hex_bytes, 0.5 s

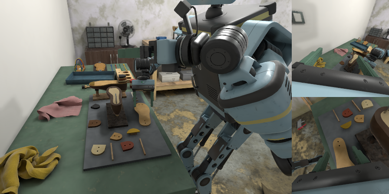R -7 413 768, 2 79 -61, -100 1 -2, 72. L -15 98 462, -78 17 61, 63 14 76, 110. Base. Camera 501, 1 44 90, 100 -1 0

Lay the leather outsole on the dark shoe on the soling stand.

7B18068617F17C87D2587800800800800800800000800800800
